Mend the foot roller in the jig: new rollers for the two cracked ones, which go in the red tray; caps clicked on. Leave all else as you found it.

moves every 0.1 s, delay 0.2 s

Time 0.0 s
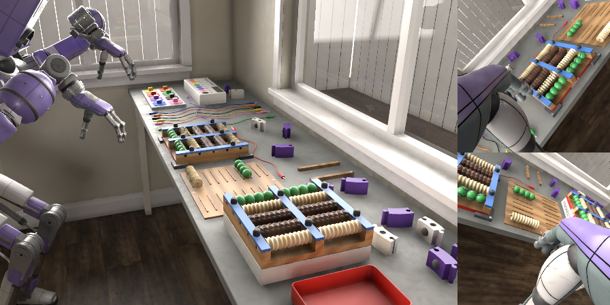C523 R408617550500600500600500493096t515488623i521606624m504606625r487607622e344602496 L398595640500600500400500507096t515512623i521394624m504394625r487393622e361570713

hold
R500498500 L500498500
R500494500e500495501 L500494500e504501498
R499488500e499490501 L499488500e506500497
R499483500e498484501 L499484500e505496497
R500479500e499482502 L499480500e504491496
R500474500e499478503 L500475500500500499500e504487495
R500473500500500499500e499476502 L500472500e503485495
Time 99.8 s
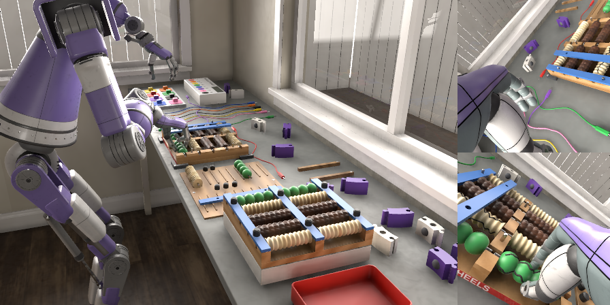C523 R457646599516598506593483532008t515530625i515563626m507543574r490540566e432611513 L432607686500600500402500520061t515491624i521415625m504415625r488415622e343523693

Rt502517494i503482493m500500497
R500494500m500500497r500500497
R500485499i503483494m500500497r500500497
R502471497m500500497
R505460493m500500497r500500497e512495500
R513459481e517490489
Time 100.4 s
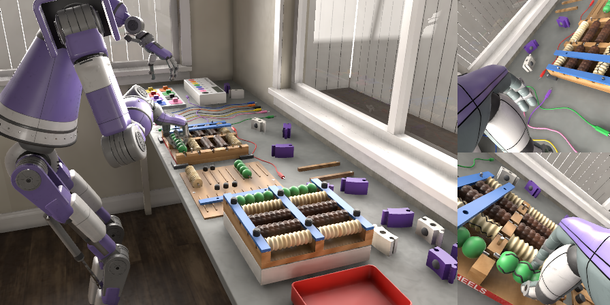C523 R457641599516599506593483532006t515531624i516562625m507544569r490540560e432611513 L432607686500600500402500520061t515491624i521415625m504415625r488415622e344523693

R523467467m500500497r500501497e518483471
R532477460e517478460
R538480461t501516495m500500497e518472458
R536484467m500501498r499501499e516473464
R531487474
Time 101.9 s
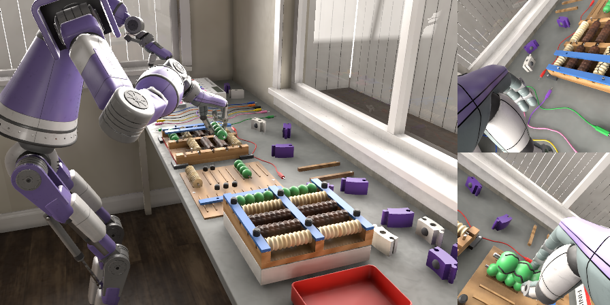C523 R492616555516599505595483528007t515531624i516561625m507545564r489542556e444572471 L432607686500600500402500520061t515491624i521415625m504415625r488415622e344523693

R524500451500510500500
R530500451500511500500
R533500451500511500500
R532500452500511500500
R533500451499511500500
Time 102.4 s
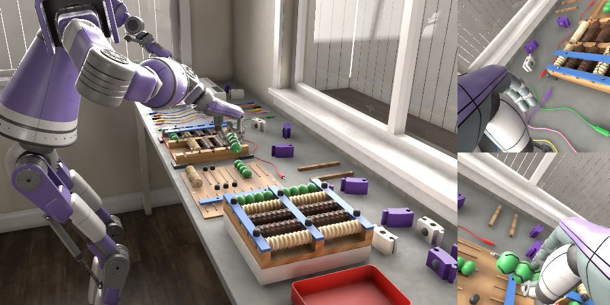C523 R506616530517599502598483510007t515531624i516561625m507545564r489542556e440550461 L432607686500600500402500520061t515491624i521415625m504415625r488415622e344523693

R533500451499510500500
R534500451500510499500
R533500452500511499500
R532500452500511500500
R532499452500511500500
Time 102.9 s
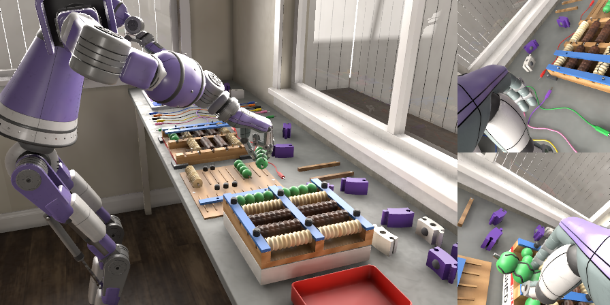C523 R523616504517598499598483491007t515531624i516562625m507545564r489542556e439542460 L432607686500600500402500520061t515491624i521415625m504415625r488415622e344523693

R533499452499510500500
R533500451499511500500
R533500451499511499500
R533500453499510499500e511524510
R527500462500508500500
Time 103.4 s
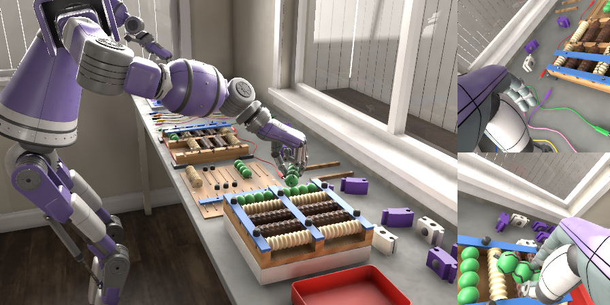C523 R540616479516599496595483473007t515531624i516561625m507545564r489542556e441551462 L432607686500600500402500520061t515491624i521415625m504415625r488415622e344523693

R520500472500506500500
R511501484499504500500
hold
hold
hold
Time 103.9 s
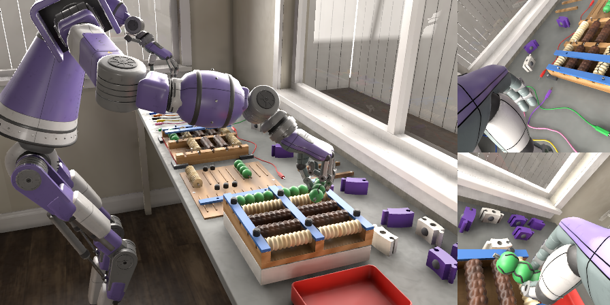C523 R549616467516599494592483464007t515531624i516561625m507545564r489542556e446558466 L432607686500600500402500520061t515491624i521415625m504415625r488415622e344523693

hold
B500498500
B500492500
R500500499 B500485500
Rt503516495m500500499r500501499 B500477500
B500471500
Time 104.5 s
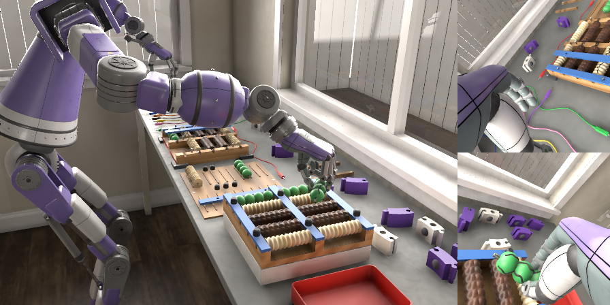C523 R550615466516598493592483464007t515531624i516561625m507545564r489542556e447558464 L432607685500600500402500520061t515491624i521415625m504415625r488415622e344523690

B500467500
B500466500
B499467500
B499468500
B500471500
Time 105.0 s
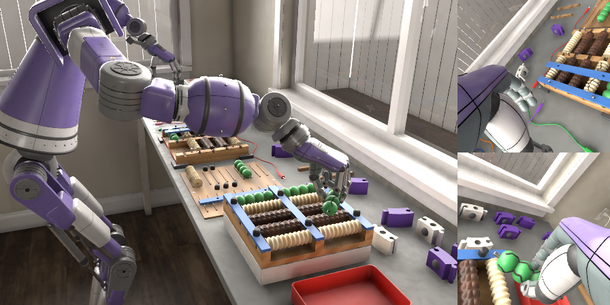C523 R555616449516599494592483464007t516531624i516561625m507545563r489543555e452558449 L438607668500600500402500520061t515491624i521415625m504415625r488415622e350523675

B500477500
B500485500
B500492500
hold
hold
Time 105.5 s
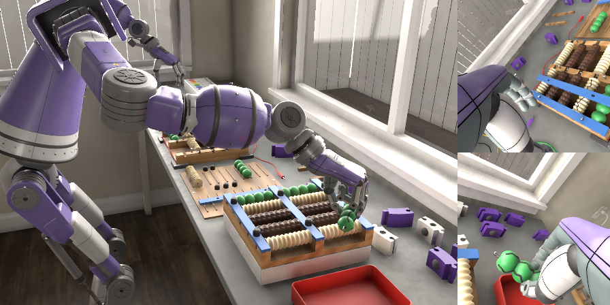C523 R559616439516599494592483464007t516531624i516561625m507545563r489543555e455558438 L442607658500600500402500520061t515491624i521415625m504415625r488415622e353523665

hold
hold
hold
R503500488t501516495
R507500476
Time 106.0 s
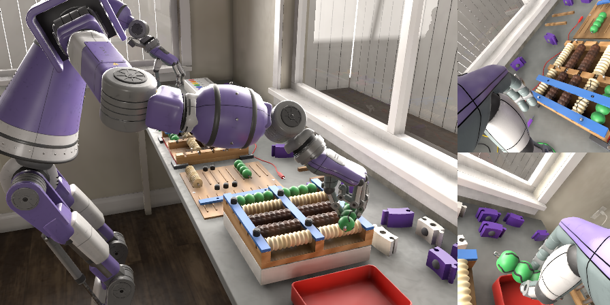C523 R559616439516599494592483464007t516531624i516561625m507545563r489543555e455558439 L441607658500600500402500520061t515491624i521415625m504415625r488415622e353523665

R512502461
R514508455
R511524463
R507538477
R503538490
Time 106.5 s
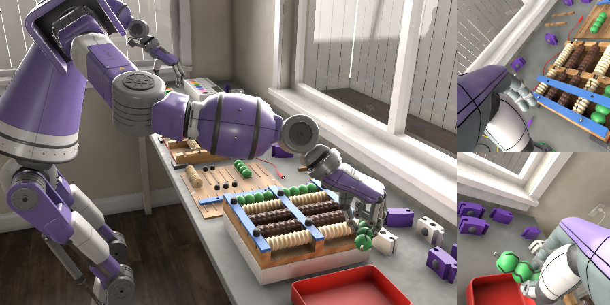C523 R564622421515599494592484464007t516531624i516561625m507545563r489543555e461563444 L441607658500600500402500520061t515491624i521415625m504415625r488415622e353523665

R501526497
R500514500
hold
hold
hold
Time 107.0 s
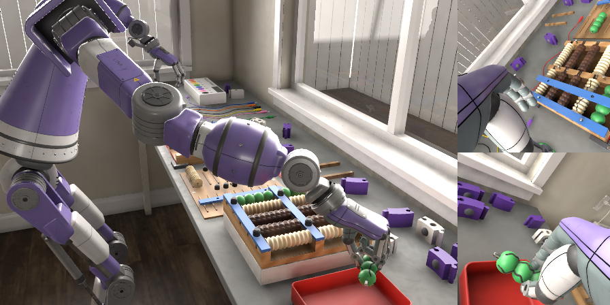C523 R565632419516599494592483464007t516531624i516561625m507545563r489543555e466569451 L441607658500600500402500520061t515491624i521415625m504415625r488415622e353523665

R499509500500501499500
R499518501
R500525501
R501526499
R501526499
R499518501e524498529
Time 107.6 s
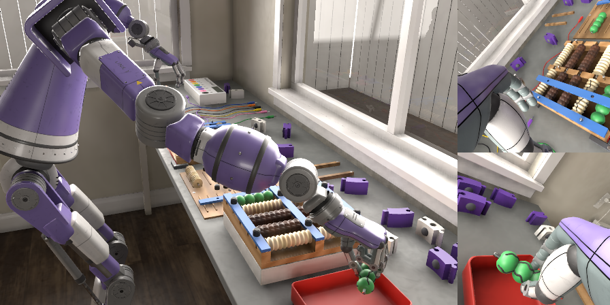C523 R565639420517598494591482464007t516531624i516561625m507545563r489543555e469572457 L441607658500600500402500520061t515491624i521415625m504415625r488415622e353523665

R499508503e513497515
R499502500e504499504
Re501500500
hold
hold
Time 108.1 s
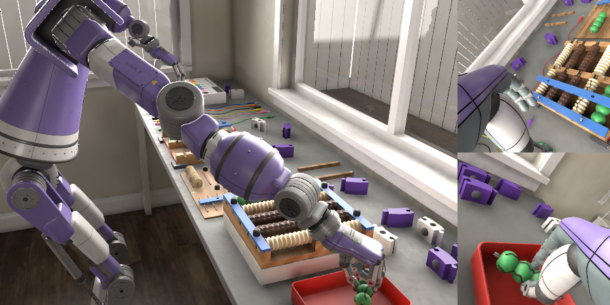C523 R564645420517598494591482464007t516531624i516561625m507545563r489543555e476572464 L441607658500600500402500520061t515491624i521415625m504415625r488415622e353523665

hold
R493499495e479507478
R485501494e464508463
R476504493500500501500
R471504494
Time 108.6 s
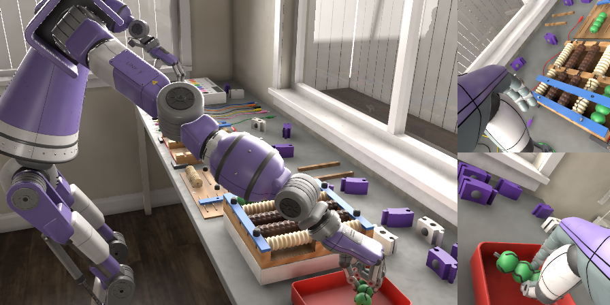C523 R563645419516598493591482464007t516531624i516561625m507545563r489543555e469574457 L442607658500600500402500520061t515491624i521415625m504415625r488415622e353523665

R470504492
R472506492
R480508494
R488510496
R495509499
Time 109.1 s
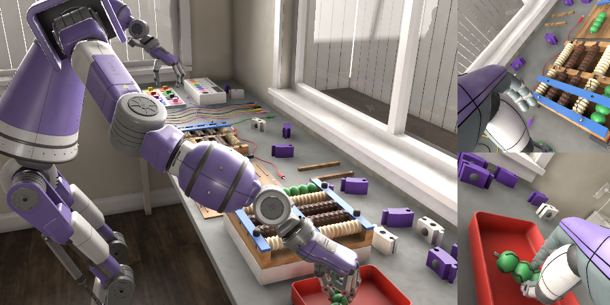C523 R548648414516598493591483464007t516531624i516561625m507545563r489543555e454572444 L441607658500600500402500520061t515491624i521415625m504415625r488415622e353523665

hold
R500501500
hold
hold
Rt500509498i501491497
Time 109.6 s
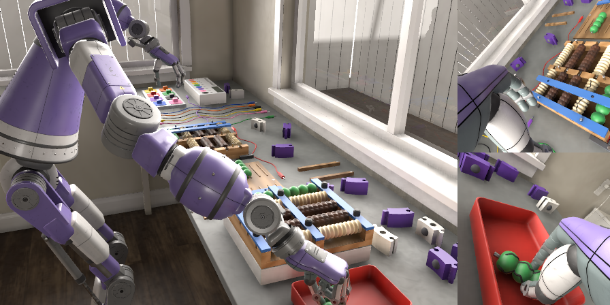C523 R547651414516598493591483464007t516531624i516561625m507545563r489543555e454573444 L441607658500600500402500520061t515491624i521415625m504415625r488415622e353523665

R500500500500501500500t500501500i500499500
Rt500499500i500501500
Rt500499500i500502500
R500499500t500498500i500502500
R500497500t500498500i500502500
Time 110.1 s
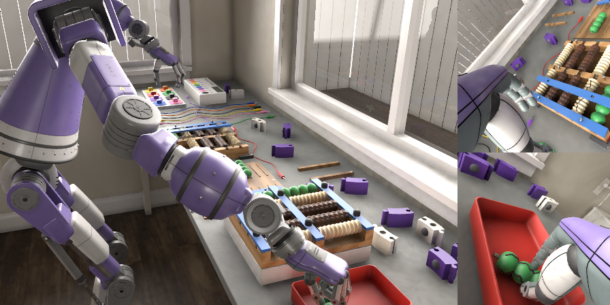C523 R547651414516598493591483463010t516529624i515563626m507545563r489543555e454573444 L441607658500600500402500520061t515491624i521415625m504415625r488415622e353523665

R500489500t500492500i500508500m500500502r500499503
R500480500t500493500m500500506r500499505
R500470500m499500507r500499505
R500463500m499500506r500499505
R500453500m500499505r501499505
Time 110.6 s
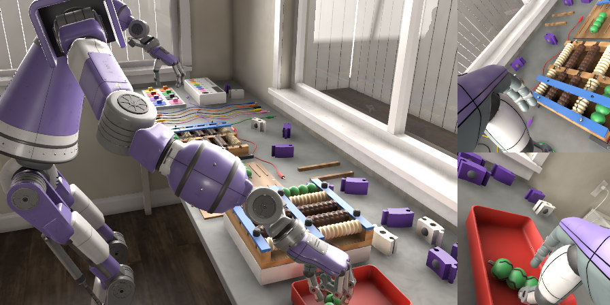C523 R547644414516598493591483463021t515522624i515572626m507544568r489542560e452568440 L441607658500600500402500520061t515491624i521415625m504415625r488415622e353523665

R499448503m500499504r501499504
R494453514m500499503r500499503
R488463529m500500502r500499502
R483479543e500445497 Le501500500
R480492550
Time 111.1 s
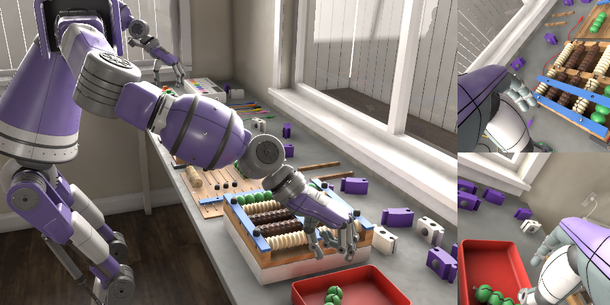C523 R545620419516598493591482463022t515521624i515572626m506543574r490540566e448543432 L441607658500600500402500520061t515491624i521415625m504415625r488415622e353523665

R478498552
R477499552
R477499553
R479499552
R479500553501500501500
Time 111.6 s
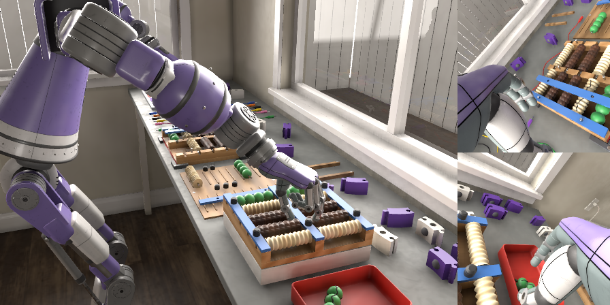C523 R534618446516598493591482463022t515521624i515572626m506543574r490540566e448531432 L441607658500600500402500520061t515491624i521415625m504415625r488415622e353523665

R479499553
R478498552
R478498553
R478499552
R479499552
